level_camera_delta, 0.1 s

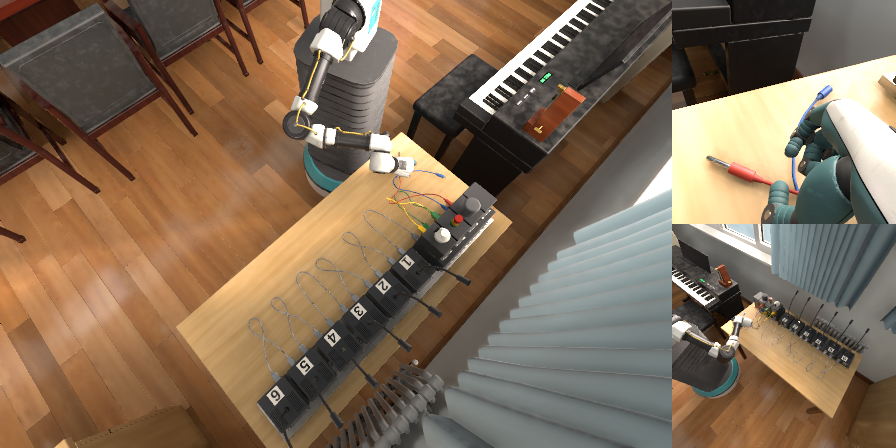R 265 1156 691, 2 90 44, 100 -1 -4, 13, tips 17 27 106, 17 67 108, 6 43 74, -10 40 66, -21 39 59. Base. Camera 1199, 0 94 35, 100 0 0

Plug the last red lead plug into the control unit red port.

R500502502500500500499t500499500i500500500m500500500r500500500l500500500 B500500500
